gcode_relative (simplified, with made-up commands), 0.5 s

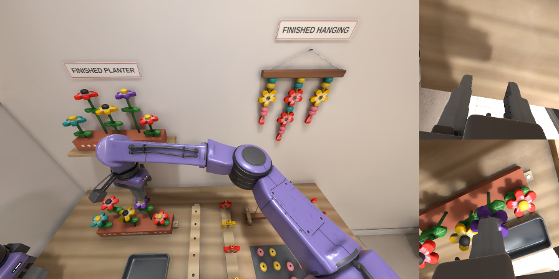R 445 150 200, 0 0 -100, -44 -90 0, 0. L 318 439 111, 0 0 -100, -19 -98 0, 40. Base. Camera 134 -19 643, 78 -18 -60, -22 -97 0

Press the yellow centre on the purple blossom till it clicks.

T1 G91 G1 X-24.2 Y-29.2 Z25.3 A0.0 B0.0 C1.0 S40.0
